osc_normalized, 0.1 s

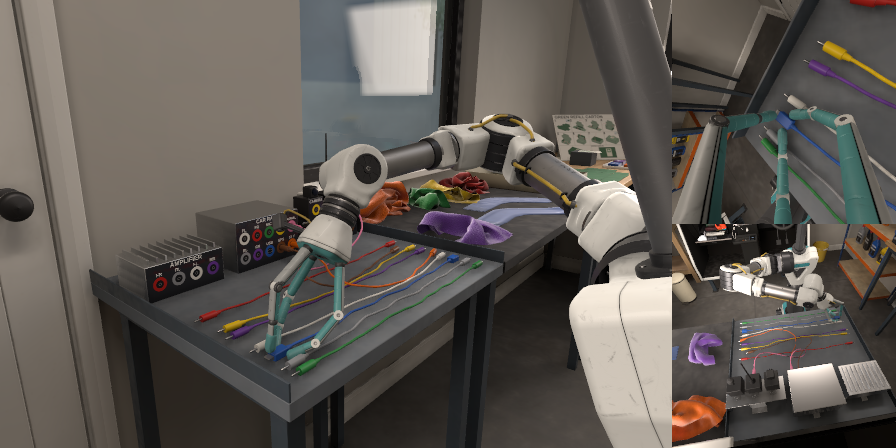R 539 133 14, 0 59 -81, 1 -81 -59, 24, tips 0 -20 200, 17 6 198, -16 6 198. Base. Camera 87 523 357, 64 -72 -26, -75 -66 0

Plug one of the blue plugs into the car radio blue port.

[0.000, 0.000, 0.000, 0.000, 0.000, 0.000, 0.75, 0.000, 0.019, 0.000, -0.016, -0.008, 0.005, 0.018, -0.008, 0.004, 0.000, 0.000, 0.000]
